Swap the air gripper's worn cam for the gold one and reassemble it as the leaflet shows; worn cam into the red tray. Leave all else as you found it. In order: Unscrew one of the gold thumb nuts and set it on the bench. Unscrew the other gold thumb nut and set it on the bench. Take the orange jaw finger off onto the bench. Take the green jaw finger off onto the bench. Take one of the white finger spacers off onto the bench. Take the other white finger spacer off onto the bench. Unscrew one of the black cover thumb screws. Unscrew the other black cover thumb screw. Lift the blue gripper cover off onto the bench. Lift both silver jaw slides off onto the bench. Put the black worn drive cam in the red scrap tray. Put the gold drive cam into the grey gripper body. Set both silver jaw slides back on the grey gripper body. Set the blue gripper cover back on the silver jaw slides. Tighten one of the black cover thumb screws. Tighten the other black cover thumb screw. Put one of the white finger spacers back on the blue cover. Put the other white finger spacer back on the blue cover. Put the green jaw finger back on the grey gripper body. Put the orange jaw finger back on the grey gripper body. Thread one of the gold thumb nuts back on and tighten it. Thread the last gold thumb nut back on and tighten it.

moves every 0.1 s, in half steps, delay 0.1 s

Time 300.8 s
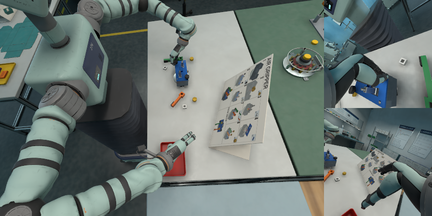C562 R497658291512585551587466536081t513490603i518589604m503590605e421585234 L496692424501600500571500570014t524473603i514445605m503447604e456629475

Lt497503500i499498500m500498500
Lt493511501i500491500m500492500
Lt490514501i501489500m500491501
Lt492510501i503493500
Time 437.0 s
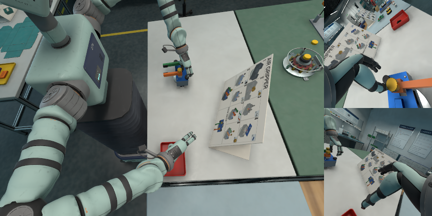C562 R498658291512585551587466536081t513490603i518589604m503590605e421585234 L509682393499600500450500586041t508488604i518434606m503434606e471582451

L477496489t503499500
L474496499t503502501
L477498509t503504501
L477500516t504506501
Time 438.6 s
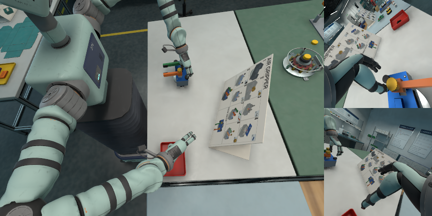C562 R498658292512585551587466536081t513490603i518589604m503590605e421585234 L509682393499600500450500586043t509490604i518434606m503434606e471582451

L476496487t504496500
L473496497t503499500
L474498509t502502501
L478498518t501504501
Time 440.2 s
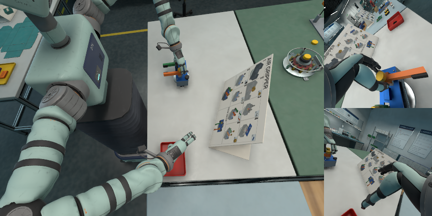C562 R498658291512585551587466536081t513490603i518589604m503590605e421585234 L501683400500600500450500586041t512488605i518434606m503434606e467582459

L504496492
L513494484
L519496489
L520496498
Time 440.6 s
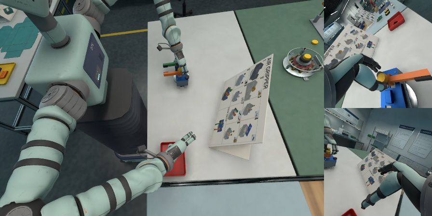C562 R498658292512585551587466536081t513490603i518589604m503590605e421585234 L503682398500600500450500586041t512488605i518434606m503434606e468582457

L521496495
L521498488t499493499
L515498480t500491499
L506498474t501489499
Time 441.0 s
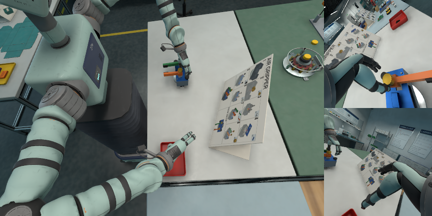C562 R497658292512585551587466536081t513490603i518589604m503590605e421585234 L508682396500600500450500586047t511494605i518434606m503434606e470582453

L493498473
L482496478t503495500
L477496489
L474496499t503500501
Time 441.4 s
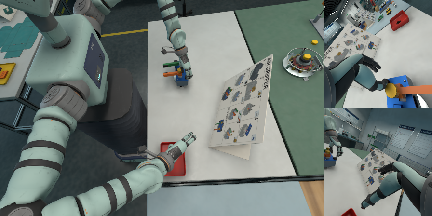C562 R498658291512585551587466536081t513490603i518589604m503590605e421585234 L508682391499600500450499586036t511483604i518434606m503434606e472582450

L474498509t502502501
L478500518t501505501
L486500525t500507501
L491500529t499509501
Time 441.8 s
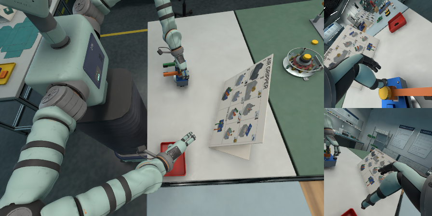C562 R497658291512585551587466536081t513490603i518589604m503590605e421585234 L503682391500600500450500586033t515479604i518434606m503434606e470582453

L501500529t497510500
L511498526t496508500
L520498518t495506500
L525498507t493503500
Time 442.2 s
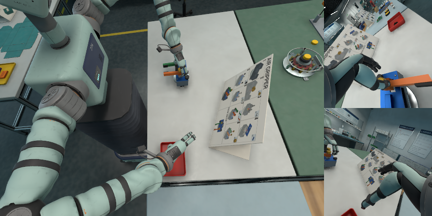C562 R497658291512585551587466536081t513490603i518589604m503590605e421585234 L502682396500600500450500586042t517488605i518434606m503434606e468582456

L525498497t493499499
L522496487t494495499
L514496478t496492499
L504498475t499493500
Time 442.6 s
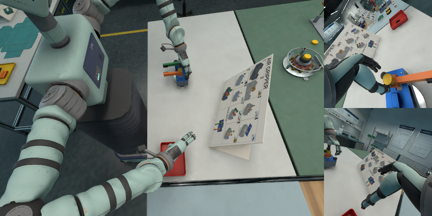C562 R498658292512585551587466536081t513490603i518589604m503590605e421585234 L508682396500600500450500586047t510493604i518434606m503434606e470582453

L494498477t501494500
L486496483t503495500
L477496489t505497500
L473498497t506500501
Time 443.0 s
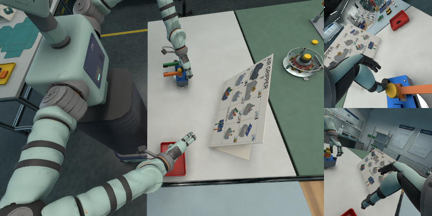C562 R498658291512585551587466536081t513490603i518589604m503590605e421585234 L508682391500600500450500587038t507485604i518434606m503434606e472582450

L473498507t506502501
L476498517t506505501
L482500527t505508501
L490500531t502509501
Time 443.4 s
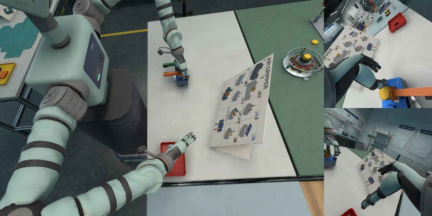C562 R498658291512585551587466536081t513490603i518589604m503590605e421585234 L503682391500600500450500587033t513480604i518434606m503434606e470582453

L500500532t499510501
L510500525t498507501
L520498515t496505500
L523496505t495502500
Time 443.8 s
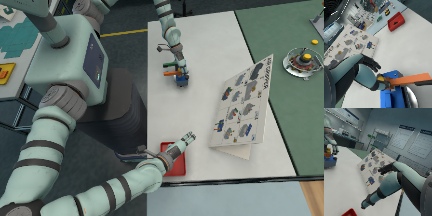C562 R497658292512585551587466536081t513490603i518589604m503590605e421585234 L503683397500600500450500586043t517490605i518434606m503434606e468582457

L523496494t495498500
L518498484t496495500
L512498479t497492500
L503498476t499492499
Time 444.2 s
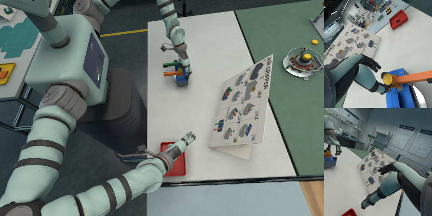C562 R498658292512585551587466536081t513490603i518589604m503590605e421585234 L508683396500600500450500586048t511494605i518434606m503434606e470582453

L493496476t502492499
L484496482
L477498489t505496500
L472498495t506499501
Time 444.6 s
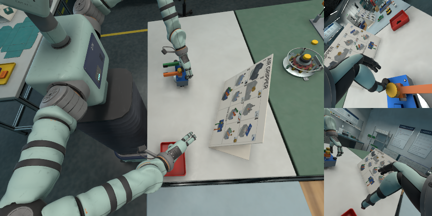C562 R498658291512585551587466536081t513490603i518589604m503590605e421585234 L508683391500600500450500587038t508485604i518434606m503434606e472582450

L470498506t506502501e496498508
L473498517t505505501
L481500526t504508501
L492500530t502508501
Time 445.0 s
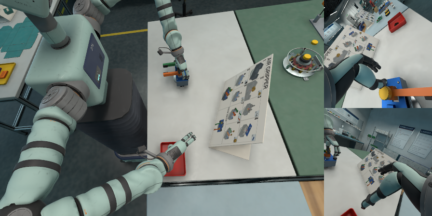C562 R497658291512585551587466536081t513490603i518589604m503590605e421585234 L503682391500600500450500587033t514480604i518434606m503434606e470581452

L504498529t499507501
L507498524t497506500
L500500524t495504500
L490502524t494502500
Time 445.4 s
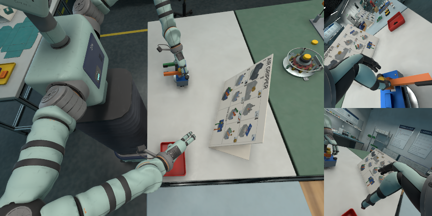C562 R497658292512585551587466536081t513490603i518589604m503590605e421585234 L503683397500600500450500586042t518489605i518434606m503434606e469582456

L489502515t497498500
Lt499497500
hold
hold
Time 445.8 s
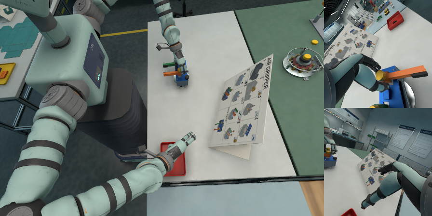C562 R498658291512585551587466536081t513490603i518589604m503590605e421585234 L501683400500600500450500586042t513489605i518434606m503434606e467582459

L505494489
L513490481
L519492489
L522496497
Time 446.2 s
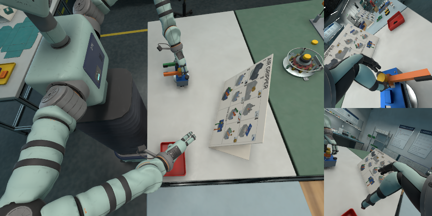C562 R498658291512585551587466536081t513490603i518589604m503590605e421585234 L503683398500600500450500586042t513488605i518434606m503434606e468582457

L523496494t499495500
L520498486
L514498478t499490499
L506498474t501489499
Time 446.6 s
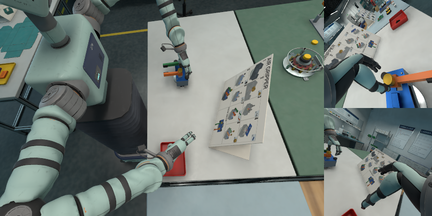C562 R497658292512585551587466536081t513490603i518589604m503590605e421585234 L508683396500600500450500586047t511494605i518434606m503434606e470582453

L493496473t503490499
L483496480
L477496489t502498500
L474498499t501502501
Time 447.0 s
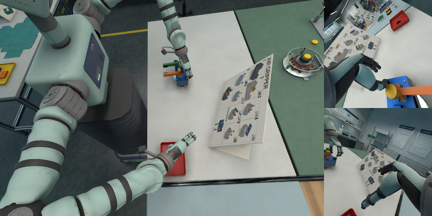C562 R498658291512585551587466536081t513490603i518589604m503590605e421585234 L507683390500600500450499586036t512483604i518434606m503434606e472582450

L475498510t500504501
L478498518t500505501
L485498523t500508501
L491500529t499510501
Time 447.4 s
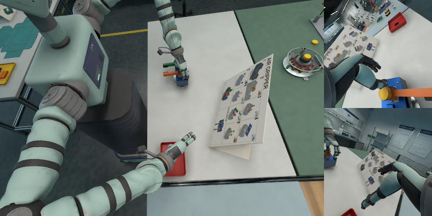C562 R498658291512585551587466536081t513490603i518589604m503590605e421585234 L503682391500600500450500586033t514480604i518434606m503434606e470581452

L502500530t497511500
L508500529t496508500
L502500528t494505499
L493502525500494500500t494502499
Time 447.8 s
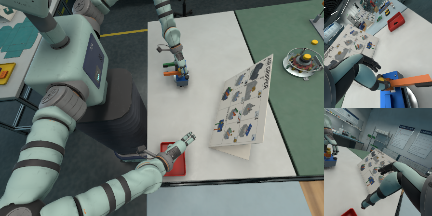C562 R497658291512585551587466536081t513490603i518589604m503590605e421585234 L502683396500600500450500586043t516490605i518434606m503434606e469582456

L490502514500466500500t499497500
L493498505502436499500t501496500
L496496501502424499500t502496500e508500487
L497496500499422498500
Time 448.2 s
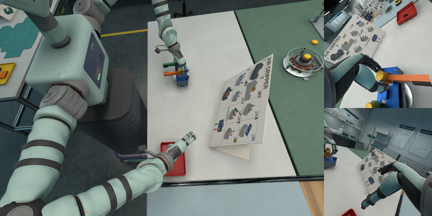C562 R498658292512585551587466536081t513490603i518589604m503590605e421585234 L502683400500600500429500570043t511489604i518434606m503434606e467582459

L500498500499422498500e520510469
L500500503500426500500e518520477
L498498501502456499500
L497498502502486499500
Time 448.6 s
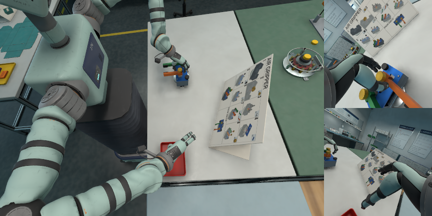C562 R497658291512585551587466536081t513490603i518589604m503590605e421585234 L502683400500600499402500518041t512488604i518434606m503434606e471585454

hold
hold
Lt500497500i500504499m500503499
L500498503t500492501i500510500m500509500
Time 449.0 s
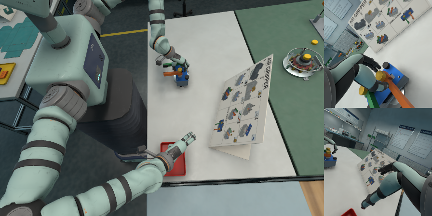C562 R498658291512585551587466536081t513490603i518589604m503590605e421585234 L502683400500600500401500512041t513488604i518434606m503434606e471586454

Lt500488500i500513500m500512500
Lt500489500i500506500m500510500
Lt500495500i500505500
L497496502500506500500t500498499i500504499m500500499
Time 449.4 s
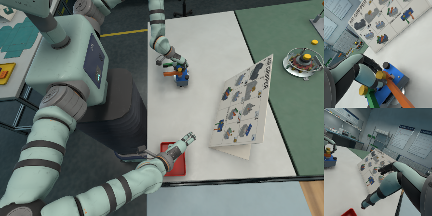C562 R498658291512585551587466536081t513490603i518589604m503590605e421585234 L502683400500600500401500512021t513478605i518445606m503445606e471586454

L497496502500542500500t501493498i500507498m501501499
L498498501500578500500t501488496i500509497m501503498
L498498504500594500500
L498496504500598500500t500487497i499508498m500504499
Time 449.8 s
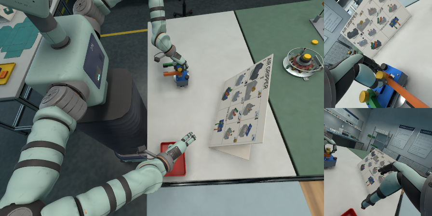C562 R498658291512585551587466536081t513490603i518589604m503590605e421585234 L502683399500600501409500542020t513478604i518447605m504445605e468585458

L500496503498600501500
L500496503498600501500
L498496501500598500500i500509497e514512482
L498498501500598500500
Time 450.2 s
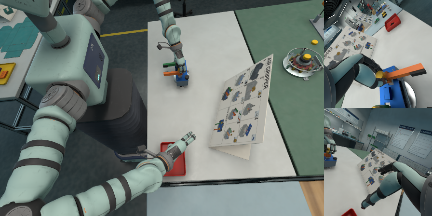C562 R497658291512585551587466536081t513490603i518589604m503590605e421585234 L501683400500600500463500593019t514477604i517447606m503446605e468583458

L498498504500598500500
L498496504500598500500e530526452
L500496503500598500500
L500496500500598500500
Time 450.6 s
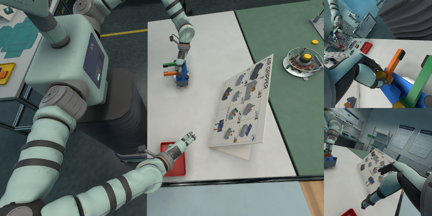C562 R498658291512585551587466536081t513490603i518589604m503590605e421585234 L501683400500600500536500593019t514478605i518447605m503446605e472588452

L500498500502598499500e525530438
L500498500502590499500
L497496500500556500500
L497496500500520500500
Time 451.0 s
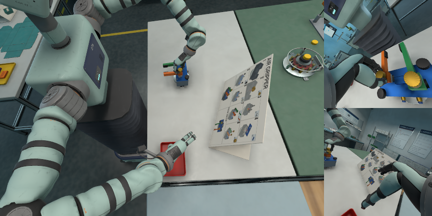C562 R498658291512585551587466536081t513490603i518589604m503590605e421585234 L502683401500600500589500546019t514477605i518447605m503446605e478593439

Lt498490497i499507498
L498496501t498491497m500503499
Lt498494499i499505499m500502500
Lt500498500i500502500m500501500
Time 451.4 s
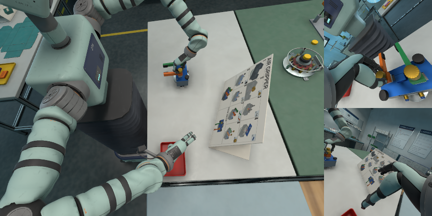C562 R498658291512585551587466536081t513490603i518589604m503590605e421585234 L502683400500600500593500538019t513478604i518447605m503446605e478594437

Lt501500500i501500500m500499500
Lt501501500i500499500
Lt500501500i500498500m500498500
Lt500502500i500498500m500497500
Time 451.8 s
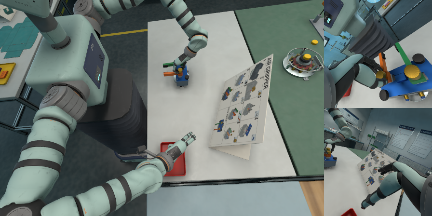C562 R498658291512585551587466536081t513490603i518589604m503590605e421585234 L502683400500600500593500538022t514480605i518445606m503444605e478594437

Lt500505500i500493500m500494500
Lt499504500i499493499
Lt499502500
Li500499500
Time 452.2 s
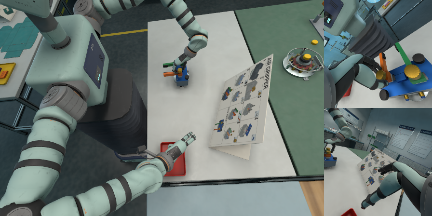C562 R498658291512585551587466536081t513490603i518589604m503590605e421585234 L502683400500600500593500538032t514483605i518438605m503439606e478593437

L497498502500494500500
L497498502500462500500i500501500
L497498502500430500500
L498498504500416500500
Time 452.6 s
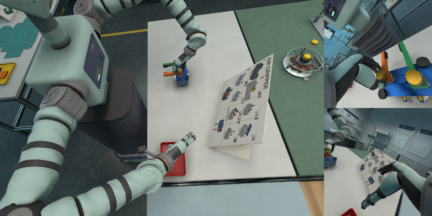C562 R498658291512585551587466536081t513490603i518589604m503590605e421585234 L502683400500600501583500556033t513483605i518438605m503438606e477593440

L498496504499412498500
L497496502499410498500
L497496502498410501500
L498496501498412501500
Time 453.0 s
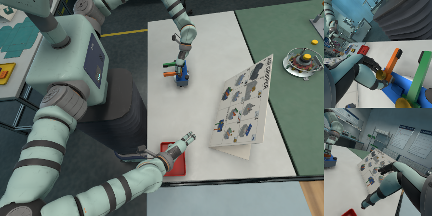C562 R498658292512585551587466536081t513490603i518589604m503590605e421585234 L502683400500600501529499596033t513483605i518439605m503438606e472589454

L497498500499414498500
L498498501499412498500
L500498503499418498500
L500498503502450499500
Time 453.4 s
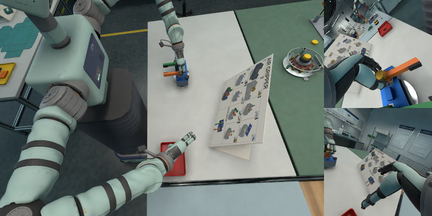C562 R498658291512585551587466536081t513490603i518589604m503590605e421585234 L501683400500600500463500593033t513483605i518439605m503438606e467584460

L498498501502484499500
hold
hold
hold
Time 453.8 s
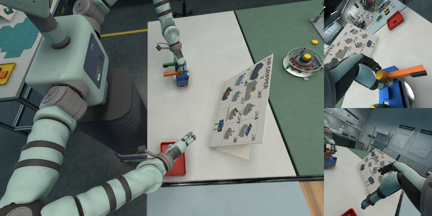C562 R498658291512585551587466536081t513490603i518589604m503590605e421585234 L501683400500600500449500586033t513483605i518439605m503438606e467582459

hold
Lt500494500i500505500m500506500
hold
Lt499494500i500505500m500506500
Lt499495500m500506500
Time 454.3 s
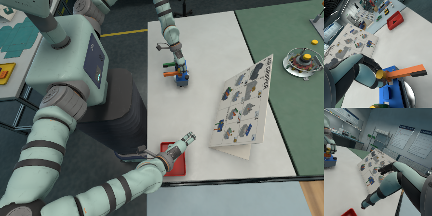C562 R498658291512585551587466536081t513490603i518589604m503590605e421585234 L501683400500600500450500586023t513479605i518442605m503443606e467582459

Lt500499500i500501500m500501500
Lt501486496i499509498m501504498
Lt503473489i499518494m501508496
Lt504466483i499523490m501511494
L498496501500508500500m500511495
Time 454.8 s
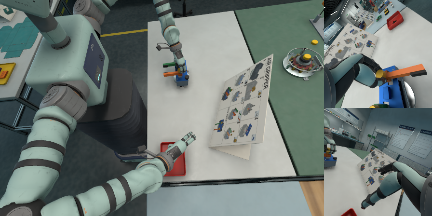C562 R498658291512585551587466536081t513490603i518589604m503590605e421585234 L501684400500600500450500586018t513475604i518444605m504446605e467582459

L498496501500522500500t504467484i499524490m500513495
L498494501499530498500
L498494501499532498500
L497494500500534500500t505471487i493518493m501508497
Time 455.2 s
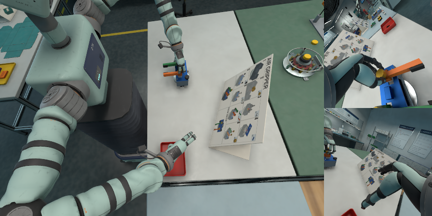C562 R498658292512585551587466536081t513490603i518589604m503590605e421585234 L502684400501600500465500594013t511474604i525448605m503449604e467583460

L497492500500534500500t507478491i491513495m501506498
L497492500500532500500t507486496i492509497m501503499
L496494498500532500500t506490497i496508497m501502499
L497494500500534500500
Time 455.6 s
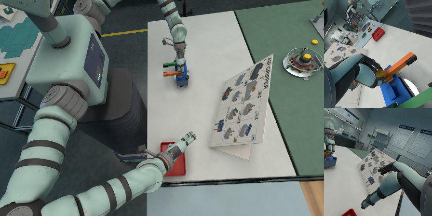C562 R498658292512585551587466536081t513490603i518589604m503590605e421585234 L502684400500600500491500600017t513475604i519444606m503448605e468586459

L498494501500534500500
L497494500500532500500t501485495i499513496m501503498
L496494501500532500500t501481494i499516495m501504498
L496494501498532501500t501477491i499519493m501506497
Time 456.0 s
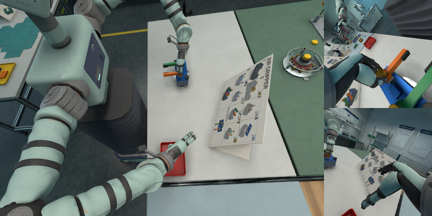C562 R498658291512585551587466536081t513490603i518589604m503590605e421585234 L502684400500600500517499599017t515475604i518443606m503448605e470588457

L496492501498532501500
L496492501500526500500t501475490i498521492m500507497
Lt502473488i497522491m500508497
Lt502471486i497524490m501509496
